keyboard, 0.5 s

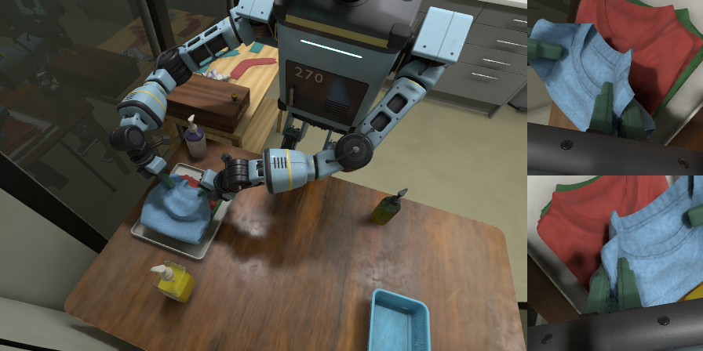R -290 762 483, 38 92 -14, 76 -39 -51, 7. L -173 761 446, -61 78 14, 77 63 -13, 7. Base. Camera 871, 3 82 57, 100 -4 0

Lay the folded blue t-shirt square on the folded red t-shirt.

R> d3 f9 w13 l1 x3 L> d4 f8 w13 e1 x3
